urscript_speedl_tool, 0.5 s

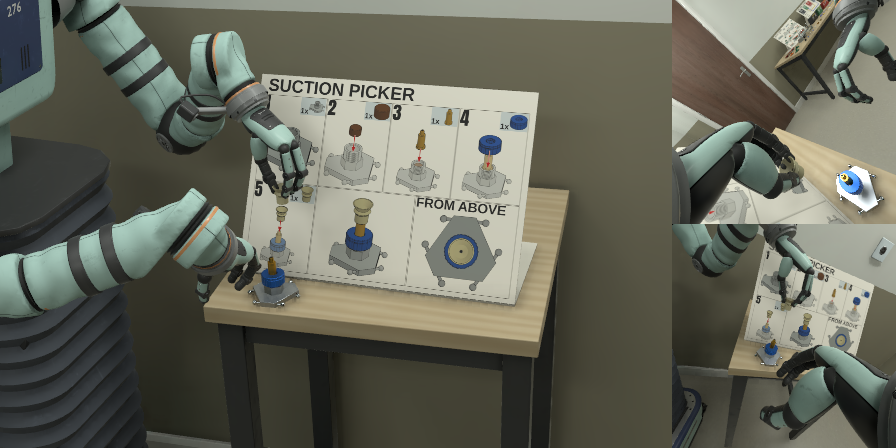R -185 727 1266, -29 91 30, 71 0 70, 40, tips 13 13 104, 20 65 105, 5 66 105. L -109 666 1434, 6 99 -8, -79 10 60, 11, tips 11 -26 104, 18 -50 105, 3 -49 105. Base. Camera 827, -2 45 89, 100 5 0

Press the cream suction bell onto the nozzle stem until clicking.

speedl(in_tool([0.000, 0.000, 0.000, 0.00, 0.00, 0.00]), a=5) # right
rq_move(129) # right
set_thumb([0.000, 0.000, 0.000]) # right
set_index([0.000, 0.000, 0.000]) # right
set_middle([0.000, 0.000, 0.000]) # right
speedl(in_tool([0.051, 0.015, 0.124, -0.18, -0.04, 0.10]), a=5) # left
rq_move(255) # left
set_thumb([0.000, 0.000, 0.000]) # left
set_index([0.000, 0.000, 0.000]) # left
set_middle([0.000, 0.000, 0.000]) # left
set_base([0.000, 0.000, 0.000])
